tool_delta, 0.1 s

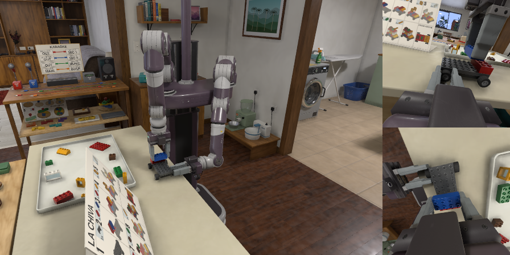R -141 580 977, 0 100 0, -90 0 -44, 63. L -74 639 943, -89 -1 -46, -46 1 89, 27. Base. Camera 662, 0 41 91, 100 -1 0

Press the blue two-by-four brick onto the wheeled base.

R502500506500500499490 L499500500500500500473 B500500500
